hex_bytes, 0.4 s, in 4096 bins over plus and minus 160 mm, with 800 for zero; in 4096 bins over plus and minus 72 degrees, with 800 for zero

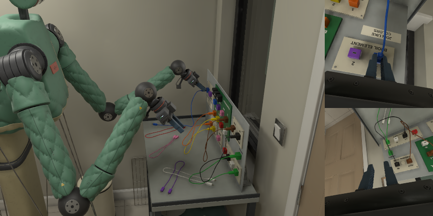R 63 647 1147, 67 74 -7, 10 0 99, 24. L 230 727 1759, 74 67 8, -11 0 99, 10. Base. Camera 983, -1 44 90, 100 2 0

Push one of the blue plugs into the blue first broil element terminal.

8017FE7FC800800800C707CC7FD84B8017F1801FEE7FC800801
